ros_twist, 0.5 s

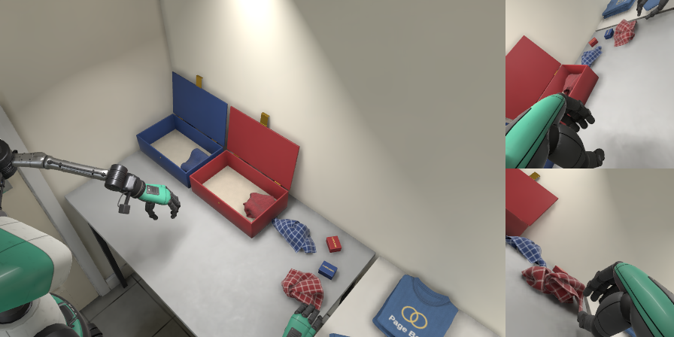R 598 -377 39, 76 11 -64, 64 8 77, 23, tips 15 28 124, 21 66 126, 4 66 125, -13 67 121, -27 69 109. L 503 144 165, 0 1 -100, -81 59 0, 41, tips 15 -19 124, 21 -75 126, 4 -75 126, -12 -75 121, -28 -77 109. Base. Camera 135 -602 1205, 50 47 -73, 67 -74 -1

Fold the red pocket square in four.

right_twist: {linear: {x: 0.022, y: 0.001, z: -0.012}, angular: {x: 0.00, y: 0.00, z: 0.00}}
right_gripper: {position: 0.023}
right_thumb: {thumb_x: 0.000, thumb_y: 0.000, thumb_z: 0.000}
right_index: {index_x: 0.000, index_y: 0.000, index_z: 0.000}
right_middle: {middle_x: 0.000, middle_y: 0.000, middle_z: 0.000}
right_ring: {ring_x: 0.000, ring_y: 0.000, ring_z: 0.000}
right_little: {little_x: 0.000, little_y: 0.000, little_z: 0.000}
left_twist: {linear: {x: 0.000, y: 0.000, z: 0.000}, angular: {x: 0.00, y: 0.00, z: 0.00}}
left_gripper: {position: 0.040}
left_thumb: {thumb_x: 0.000, thumb_y: 0.000, thumb_z: 0.000}
left_index: {index_x: 0.000, index_y: 0.000, index_z: 0.000}
left_middle: {middle_x: 0.000, middle_y: 0.000, middle_z: 0.000}
left_ring: {ring_x: 0.000, ring_y: 0.000, ring_z: 0.000}
left_little: {little_x: 0.000, little_y: 0.000, little_z: 0.000}
cmd_vel: {linear: {x: 0.000, y: 0.000}, angular: {z: 0.000}}
